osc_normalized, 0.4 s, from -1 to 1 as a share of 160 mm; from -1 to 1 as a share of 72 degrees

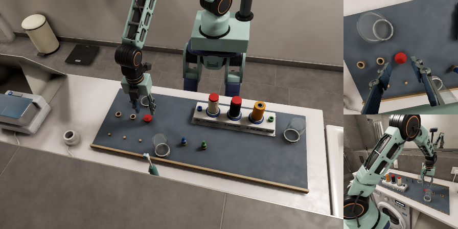R 518 -229 98, 0 0 -100, -1 100 0, 52. Base. Camera 1085 81 914, -55 -19 -81, -20 97 -9

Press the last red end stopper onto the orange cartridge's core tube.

[0.001, -0.015, -0.103, 0.000, 0.000, 0.000, 0.24, 0.000, 0.000, 0.000]
